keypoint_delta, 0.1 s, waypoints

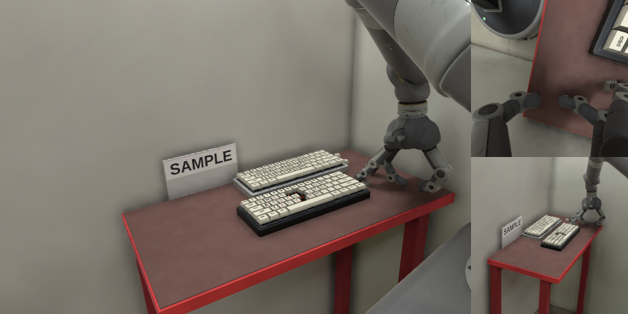R 388 423 765, 7 99 -8, -61 11 78, 28, tips 0 -27 158, 30 123 159, 0 24 160, -30 125 157. Camera 443, -3 38 92, 100 8 0

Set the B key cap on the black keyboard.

R499480499501501498496501505t500500501i500503498m500500500r500500500
